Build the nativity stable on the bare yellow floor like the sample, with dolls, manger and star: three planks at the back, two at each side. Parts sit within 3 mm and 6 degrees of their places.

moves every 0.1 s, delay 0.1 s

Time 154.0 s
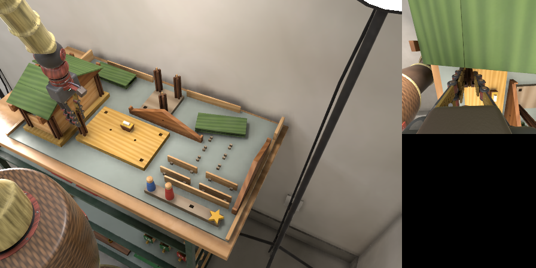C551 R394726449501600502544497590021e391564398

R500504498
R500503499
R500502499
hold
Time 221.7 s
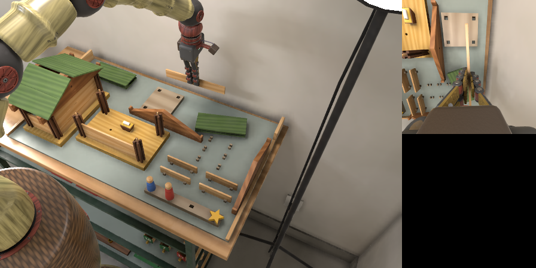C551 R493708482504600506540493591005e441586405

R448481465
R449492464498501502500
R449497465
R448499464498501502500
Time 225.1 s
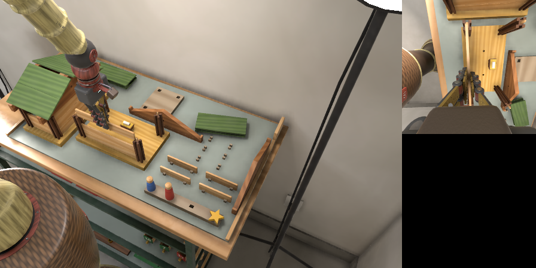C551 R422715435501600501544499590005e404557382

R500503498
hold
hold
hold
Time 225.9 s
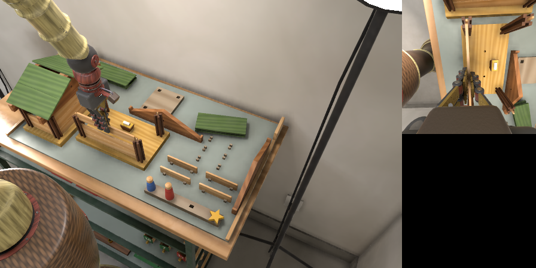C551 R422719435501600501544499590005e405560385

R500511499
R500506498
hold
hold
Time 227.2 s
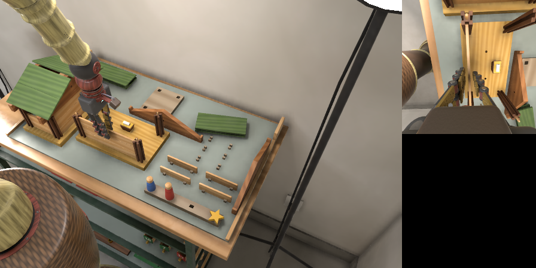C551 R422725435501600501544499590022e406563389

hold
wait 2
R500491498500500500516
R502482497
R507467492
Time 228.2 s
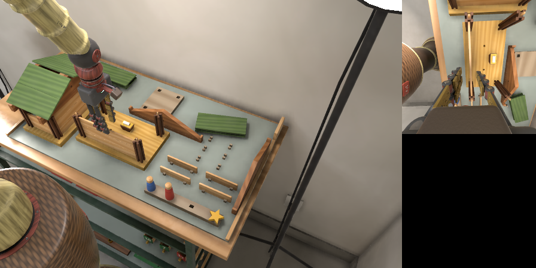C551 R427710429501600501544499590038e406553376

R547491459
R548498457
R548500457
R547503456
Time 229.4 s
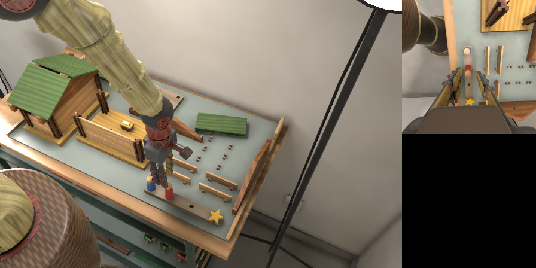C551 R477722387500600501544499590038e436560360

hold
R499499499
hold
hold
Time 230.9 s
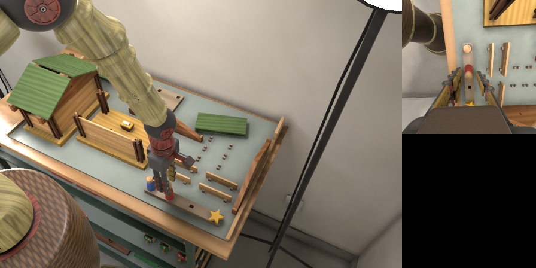C551 R478731386500600500544500590038e441565363

hold
hold
hold
R499498499501500500462
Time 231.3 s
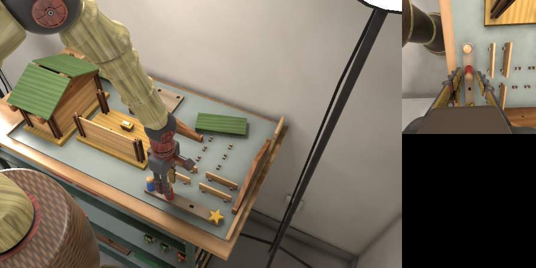C551 R477732386500600500544500590038e443567364

hold
hold
hold
hold
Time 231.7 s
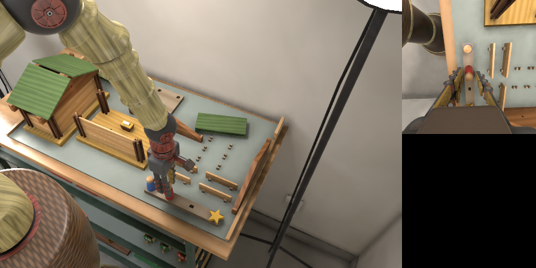C551 R477732386500600501544499590030e443567363

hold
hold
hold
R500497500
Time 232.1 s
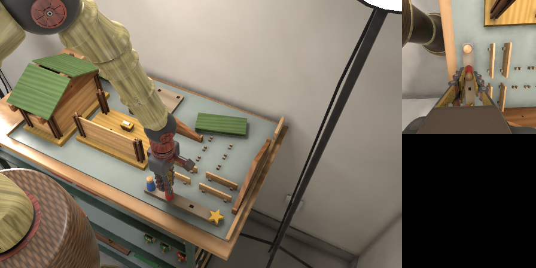C551 R477732386500600501544499590018e443567363

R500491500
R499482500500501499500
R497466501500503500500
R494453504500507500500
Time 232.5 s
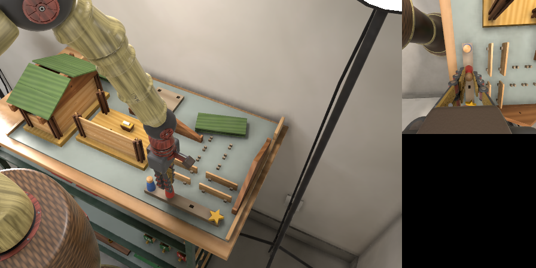C551 R477728386501600501545499589018e441565362

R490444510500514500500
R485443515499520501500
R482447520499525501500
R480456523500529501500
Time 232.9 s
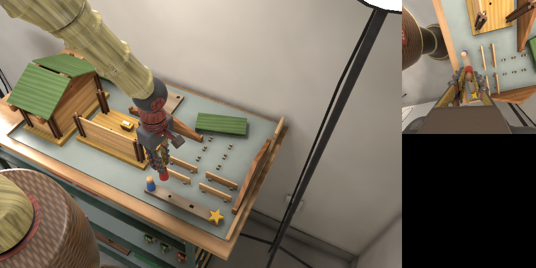C551 R473706391501600501563499578020e426552357

R479470524500532501500
R479483524500532501500
R479493524500532501500
R479498523501531501500
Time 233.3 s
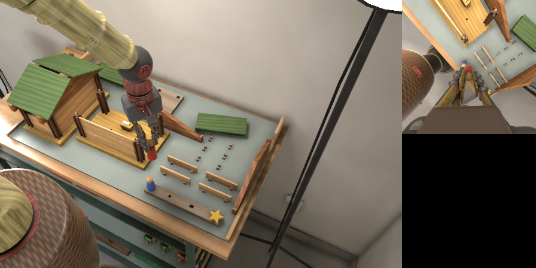C551 R464695401501600500590499543018e415546355

R478499523501531501500
R478499523501532500500
R478499523501532500500
R479499522501531500500
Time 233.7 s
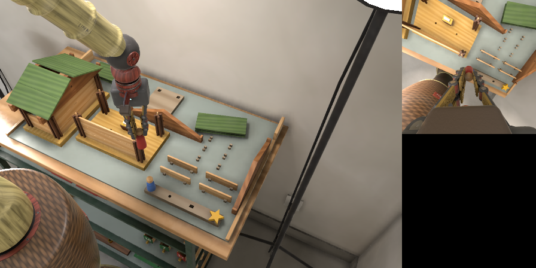C551 R457695410501600500600499505018e412546359

R479499522501531501500
R479499523501531501500
R479500523501531501500
R479499522501531500500
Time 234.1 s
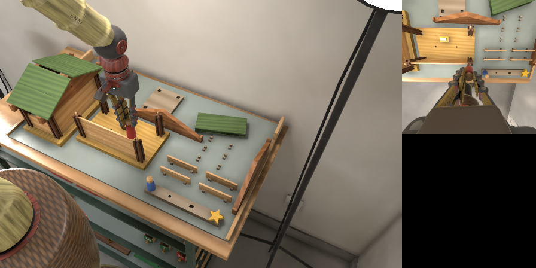C551 R447695421501600500590499456018e410546363

R479499522501532500500
R479499522501532501500
R479499522501531501500
R480499523501531501500
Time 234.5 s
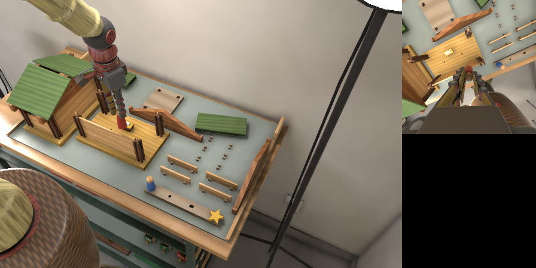C551 R438696431501600500562500421018e407548369

R480499522500531501500
R480499523500532500500
R479504522501532500500
R479510522501531500500
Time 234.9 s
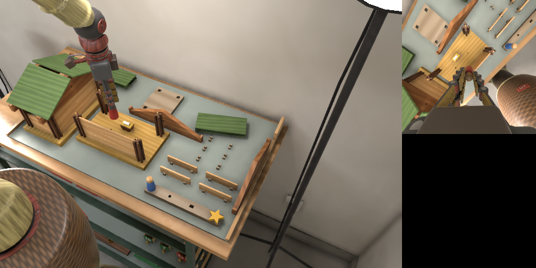C551 R430696441501600499521499402018e405549374

R479523521501531501500
R480534521501530501500
R483544518501526500500
R485545515501522500500
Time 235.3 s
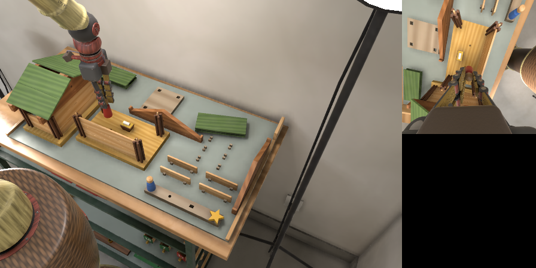C551 R422705449500600499483499401018e403556385

R489542510501517500500
R492535507502512500500
R496524503502507500500
R498515499
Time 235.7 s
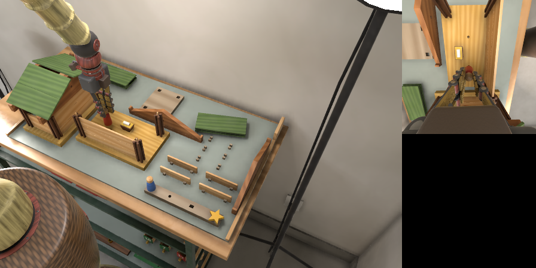C551 R417724456500600500457500410018e403567398

R500505499
R500501498500500500500
hold
hold
hold
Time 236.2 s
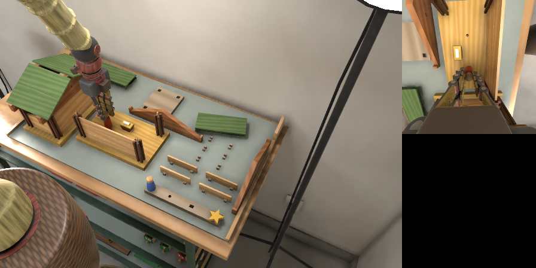C551 R416727456500600500456500410018e404570400

hold
hold
R501497498
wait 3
R501501498499500500500
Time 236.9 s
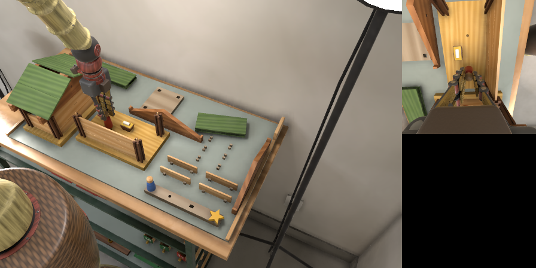C551 R417727456500600500456500410018e404570400

R502504497498500499500
R502504498
R501502499
hold
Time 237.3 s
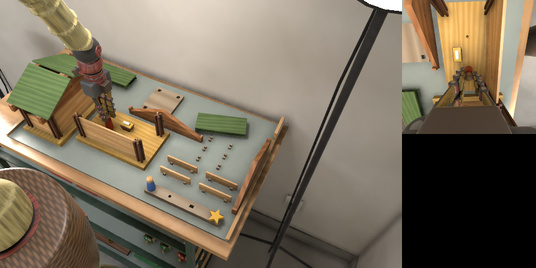C551 R417729455501600498456499410018e404571402

hold
hold
hold
hold
R499498498500500499500
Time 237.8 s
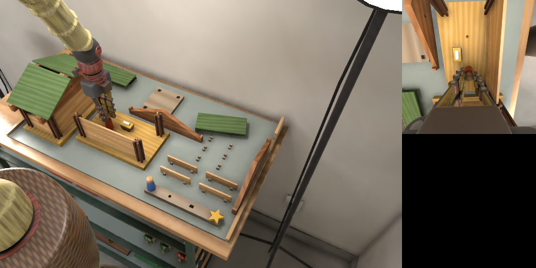C551 R417729455501600498456499410018e404571402

R498499498500500498500
R498500498
R500501498
R501503498
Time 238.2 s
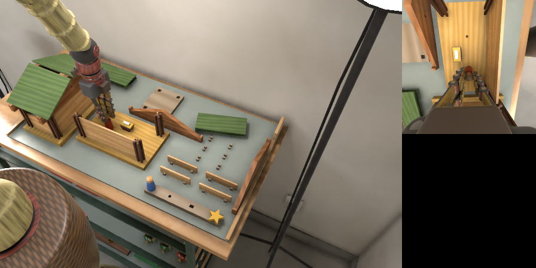C551 R417729455503600498456500410018e403571402

R501504498
R500505498
R500504498499500500500
R500502498
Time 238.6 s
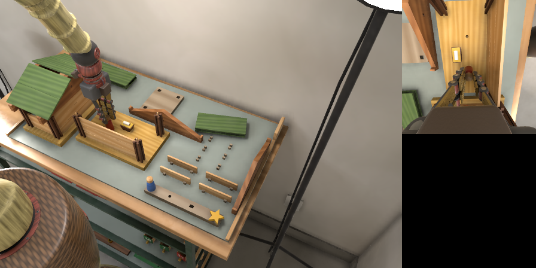C551 R417732455503600498456500410018e403573403

R500498498500500500500
hold
hold
hold
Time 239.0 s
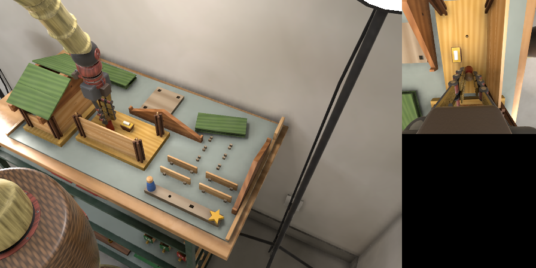C551 R417732455503600498456500410018e403573403

hold
hold
R500498498500500500520
hold
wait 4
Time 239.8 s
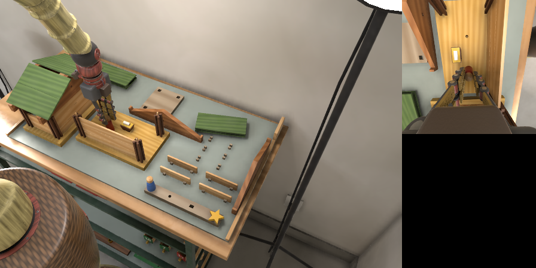C551 R417732455503600498456500410023e403573403

hold
hold
hold
hold
R500491499
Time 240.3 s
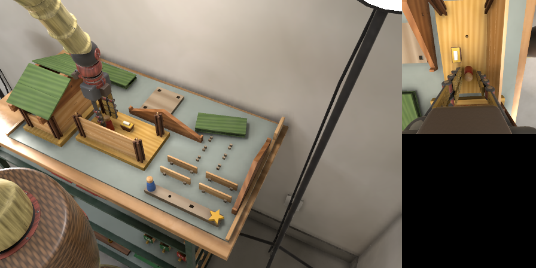C551 R417732455503600498456500410038e403573403

R500483499
R501468497
R504458492
R511454485
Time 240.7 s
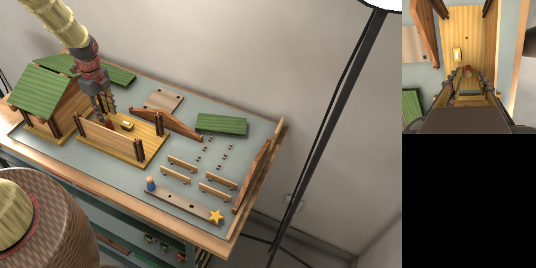C551 R417724454503600498456500410039e403569400

R517461474
R525474464500500501500
R531485456
R535493451
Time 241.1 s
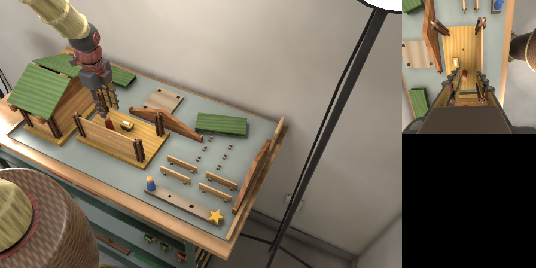C551 R425710443502600499456500410039e404557386

R535497450500500501500
R535498449
R536499449
R536502449500500500500
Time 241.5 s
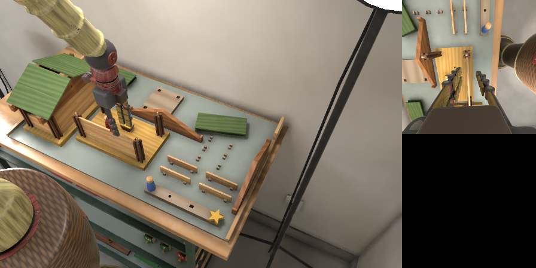C551 R440709423501600500456500410039e411553374

R535508449
R532519453
R529529459
R524534466500499500500
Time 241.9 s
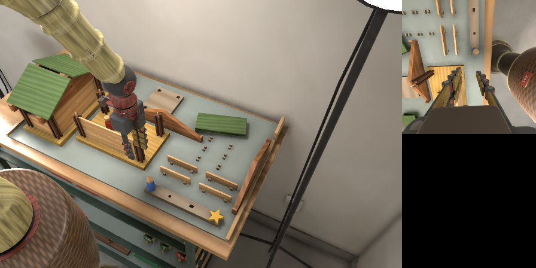C551 R454714403500600501456501410039e419553366

R519531473
R512523481
R507514488
R503506494
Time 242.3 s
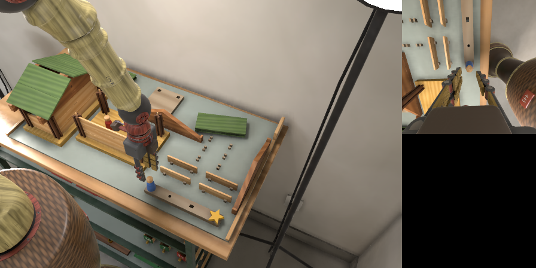C551 R461726394499600501456501410039e430560367

hold
hold
hold
hold
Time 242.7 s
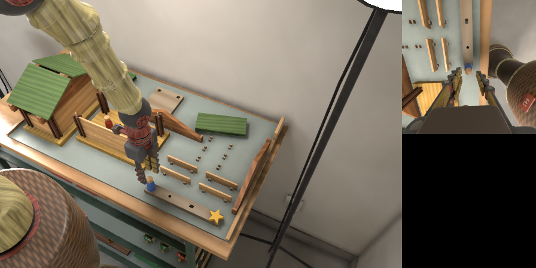C551 R461727393500600501457501410039e432561367

hold
R500499500
hold
hold
hold
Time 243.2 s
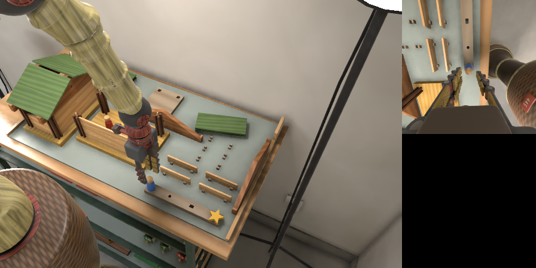C551 R461727393500600501457501410039e432562367

R501503498500501500500
R502508498
R501515499
R501517499
R499514498
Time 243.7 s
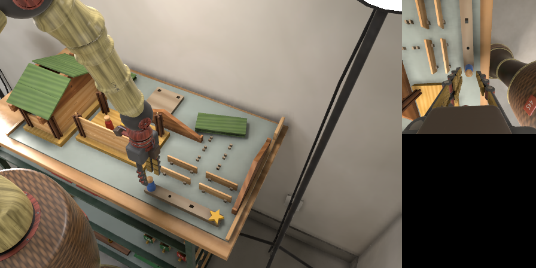C551 R462731393500600501456500410039e434564369

R500508499
R499503499
hold
hold
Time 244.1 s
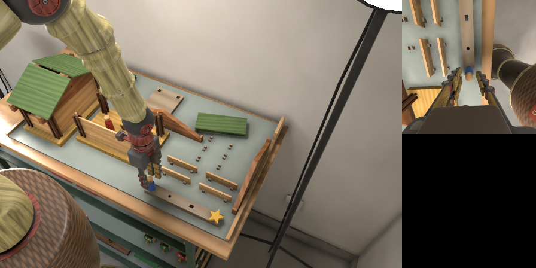C551 R462736393500600500456500410039e437568371

hold
R500499499500500500461
hold
hold
hold
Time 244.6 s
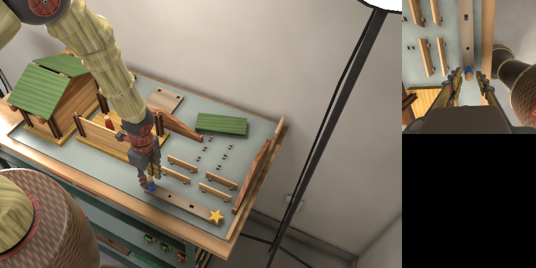C551 R462736393500600500456500410039e437568371

hold
hold
hold
hold
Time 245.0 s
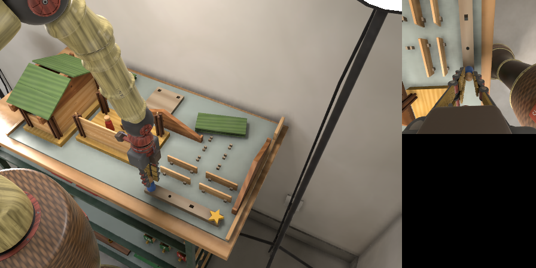C551 R462736393500600500456500410019e437568371

hold
hold
R500497499
R500490499
R500481500
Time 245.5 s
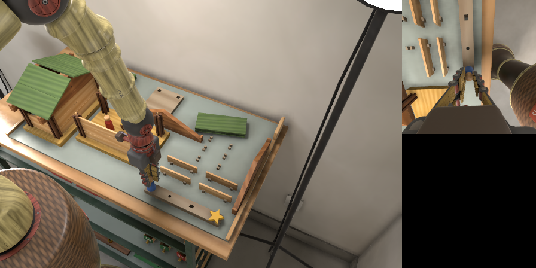C551 R462736393500600500456500410018e437568371

R499466501500497500500
R497453503500492500500
R496444507500485500500
R494443510500479500500
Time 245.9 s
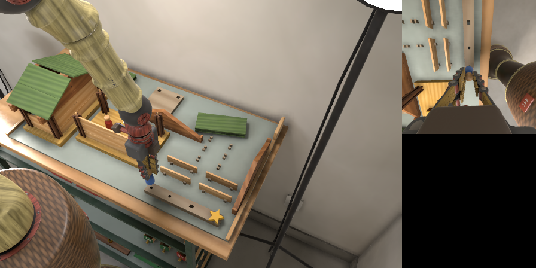C551 R462723394501600501460501408018e429559366

R494448514499474501500
R493456517499470501500
R493471518499468501500
R493484518500468501500
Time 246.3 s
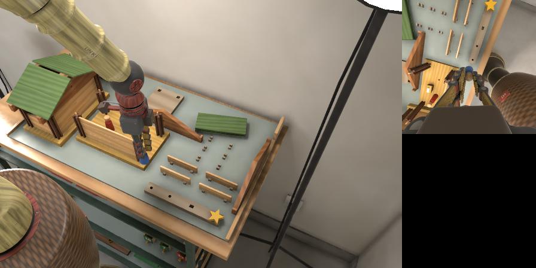C551 R459702399501600500494500400018e416548358

R493494517500468501500
R493498517500468500500
R492499516501468500500
R492499515501468501500
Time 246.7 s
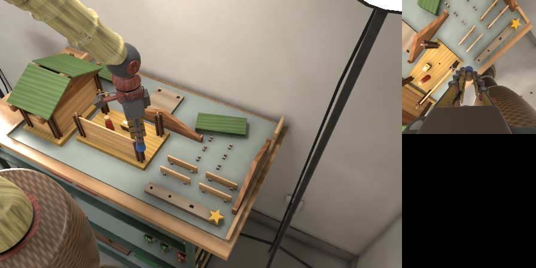C551 R456699407500600500539499408018e414547360

R493499515501468501500
R493500516500469500500
R492500516500469500500
R492499516500468500500
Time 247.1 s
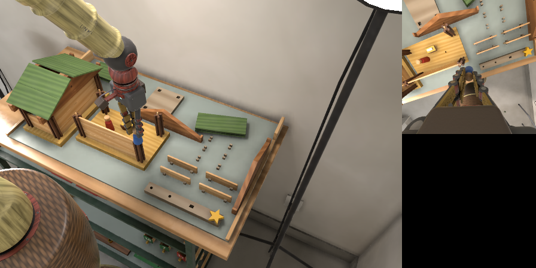C551 R454699413500600500572500431018e413548364

R493499516501468500500
R493499516501469500500
R493499515501469501500
R493499516500468501500
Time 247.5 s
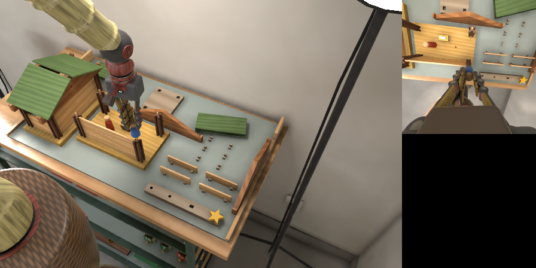C551 R450699421501600500597499475018e413549367

R493499516500468500500
R492499516501469500500
R493498516501469500500
R493499516501468500500
